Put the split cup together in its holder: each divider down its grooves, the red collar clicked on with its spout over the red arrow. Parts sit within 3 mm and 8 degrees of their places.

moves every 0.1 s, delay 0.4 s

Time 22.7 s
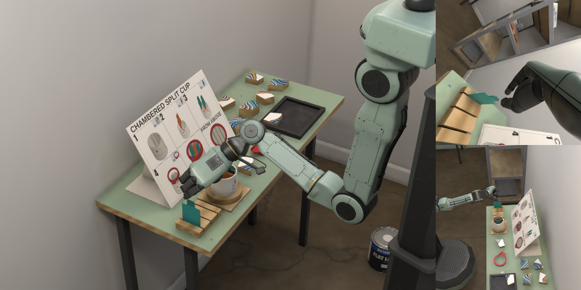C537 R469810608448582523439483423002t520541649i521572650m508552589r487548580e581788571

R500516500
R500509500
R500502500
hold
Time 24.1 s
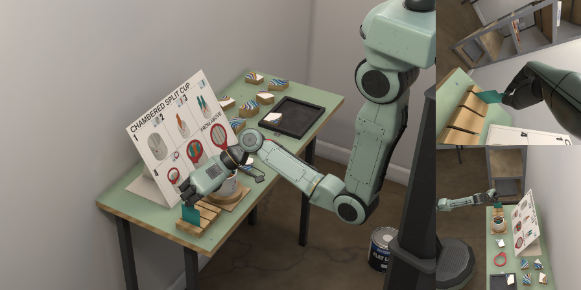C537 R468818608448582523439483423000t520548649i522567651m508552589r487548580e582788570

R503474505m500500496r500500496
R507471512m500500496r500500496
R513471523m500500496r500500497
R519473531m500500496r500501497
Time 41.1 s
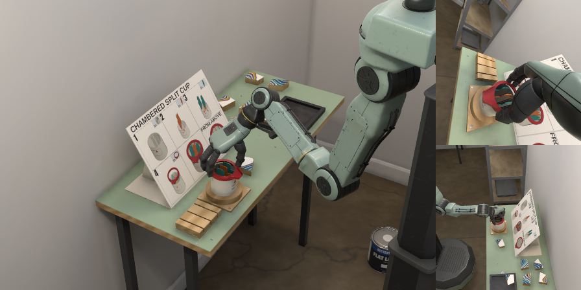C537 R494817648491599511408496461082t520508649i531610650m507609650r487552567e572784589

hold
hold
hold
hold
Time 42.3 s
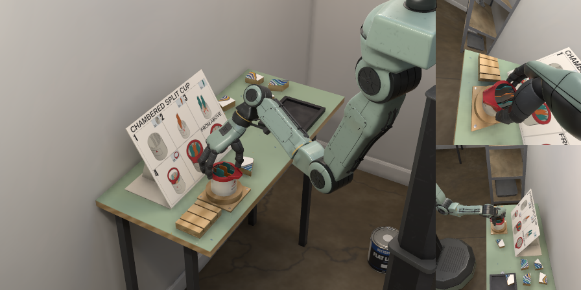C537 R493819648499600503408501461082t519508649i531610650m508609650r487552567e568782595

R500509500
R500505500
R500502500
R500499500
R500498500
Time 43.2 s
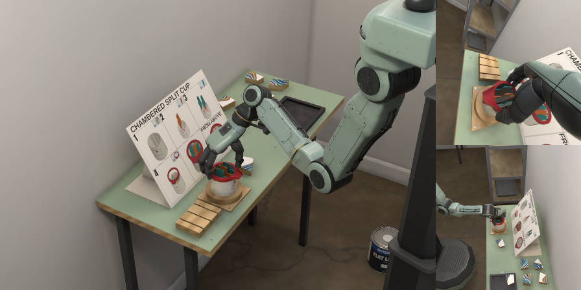C537 R493819648500600503408501461082t519507649i531609650m508608650r487552567e568782595

hold
hold
R500502500t501521499i499490500m500490499
R500503500t500499500i500499500m500499500
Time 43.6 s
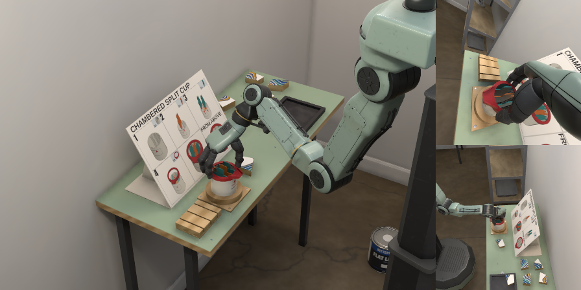C537 R493819648500600503408501461082t519507649i531609650m508608650r487552567e568782595

R500502500i500501500m500501500
R500502500
Rt500501500i500501500m500501500
Rt500501500i500501500m500501500
Rt500496500i500505500m500505500r500500501
Rt500490500i500508500m500509500r500498505
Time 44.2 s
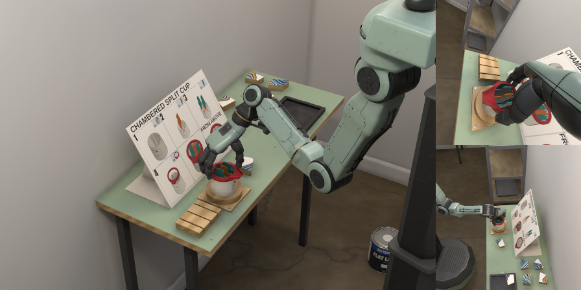C537 R493819648500600503408501461086t519504649i531610650m508609650r487552567e568782595

Rt501486499i500510500m500511500r500499506
R500499500t501492500i500506500m500506500r500499506
R500496500t500498500i499501500m500501500r500499506
R501491500t500502501i499498500m500498500r500498505
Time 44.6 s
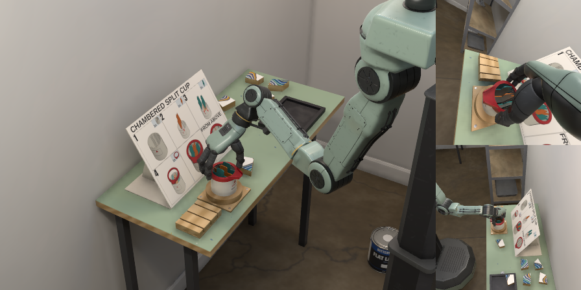C537 R493820648500600503408501461093t519502649i531614650m508613650r487552568e568782595

R501484499i500498500m500498500r500498504
R505478495i500498500
R515475487r500500502
R524475479i500499500
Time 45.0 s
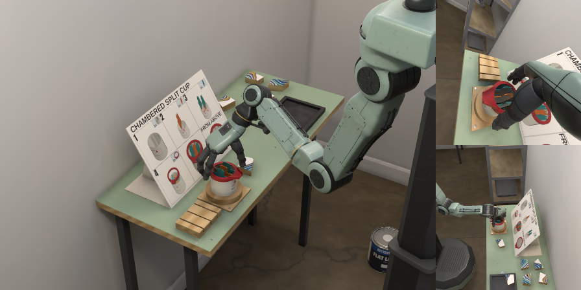C537 R493819648500600503408501461110t520492648i531621650m508621650r487550576e568782595

R527477476
R525481479
R517487485
R509494492
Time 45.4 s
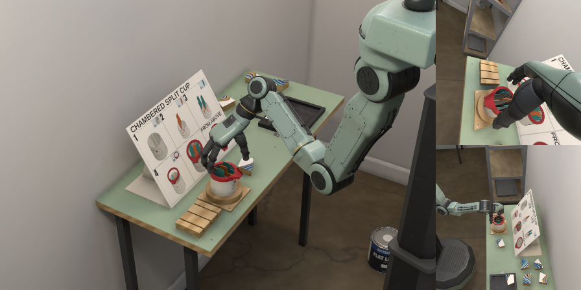C537 R498809644499600503408501461107t520493649i531619650m508619650r487548580e569782594

R504498497
hold
R500500500
hold
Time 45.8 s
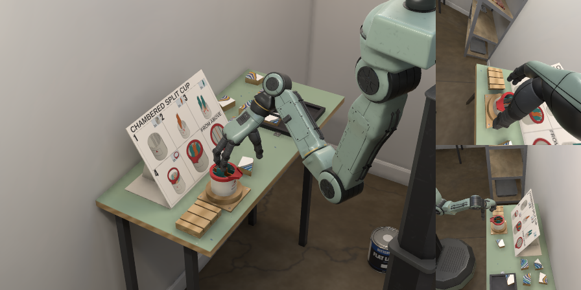C537 R507801636499600504408500461107t520493649i531619650m508619650r487548580e574785587

hold
hold
hold
hold
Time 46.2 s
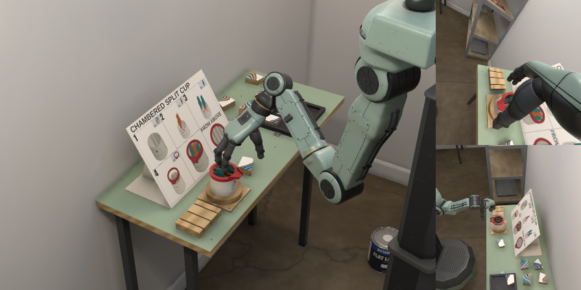C537 R507801636499600503408501461107t520493649i531619650m508619650r487548580e574785587

hold
hold
hold
hold
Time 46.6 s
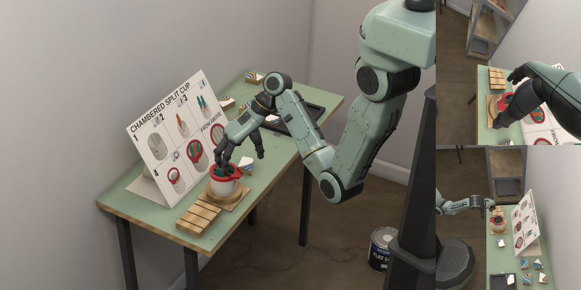C537 R507801636500600503408501461107t520493649i531619650m508619650r487548580e574785587

hold
hold
hold
hold
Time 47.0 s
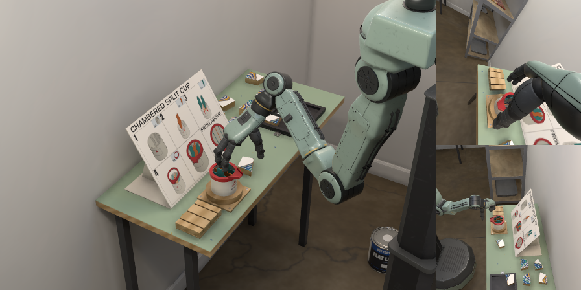C537 R507801636500600503408501461107t520493649i531619650m508619650r487548580e574785587

done
